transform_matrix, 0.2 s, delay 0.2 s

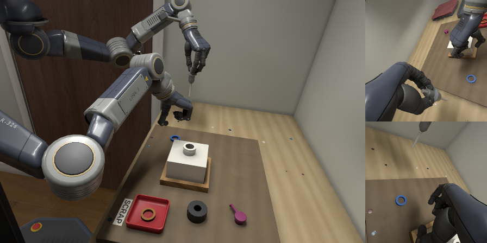R 549 72 131, -3 3 -100, 85 53 -1, 29, tips 15 15 109, 16 76 107, 6 43 74, -10 40 66, -21 39 60. L 618 255 260, 0 0 -100, -57 82 0, 9, tips 14 -33 125, 24 -57 126, 7 -57 125, -10 -43 56, -22 -42 51. Base. Camera 500 -583 514, 10 86 -49, 99 -7 8
right matrix: -0.529 0.848 -0.028 0.549 0.848 0.530 0.029 0.072 0.039 -0.008 -0.999 0.131; gripper: 0.029; thumb: 0.015 0.015 0.109; index: 0.016 0.076 0.107; middle: 0.006 0.043 0.074; ring: -0.010 0.040 0.066; little: -0.021 0.039 0.060
left matrix: -0.822 -0.570 -0.005 0.618 -0.570 0.822 -0.003 0.255 0.006 0.000 -1.000 0.260; gripper: 0.009; thumb: 0.014 -0.033 0.125; index: 0.024 -0.057 0.126; middle: 0.007 -0.057 0.125; ring: -0.010 -0.043 0.056; little: -0.022 -0.042 0.051
base: 0.000 0.000 0.000

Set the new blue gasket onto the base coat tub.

right matrix: -0.530 0.848 -0.003 0.564 0.848 0.530 0.007 0.132 0.007 0.001 -1.000 0.071; gripper: 0.030; thumb: 0.016 0.016 0.107; index: 0.016 0.078 0.107; middle: 0.006 0.043 0.075
left matrix: -0.822 -0.570 -0.005 0.618 -0.570 0.822 -0.002 0.256 0.005 0.001 -1.000 0.260; gripper: 0.000; thumb: 0.017 -0.048 0.121; index: 0.022 -0.046 0.122; middle: 0.007 -0.053 0.123; ring: -0.011 -0.043 0.056
